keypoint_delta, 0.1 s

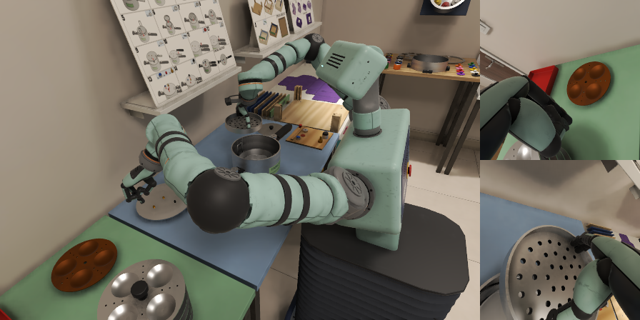R -14 470 936, 1 100 -8, -21 8 98, 81, tips 1 -11 100, 18 110 89, 3 110 92. L -277 469 527, 0 100 0, 94 0 34, 0, tips 18 -37 68, 15 -40 104, 5 -37 63. Base. Camera 685, -3 56 83, 100 5 0

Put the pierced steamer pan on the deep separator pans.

R527527474499500500504501501t510460461i500515485m502524476 L500500500t500500500i500499500m500500500 B500500500
